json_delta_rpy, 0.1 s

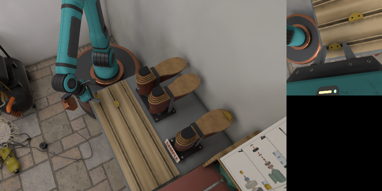R 407 -228 796, 8 45 -89, 98 -17 0, 51. Camera 982 -348 1707, -40 31 -86, 61 79 0

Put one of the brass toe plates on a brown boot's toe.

{"arm": {"position": {"x": -0.1, "y": -0.1, "z": -0.5}}}
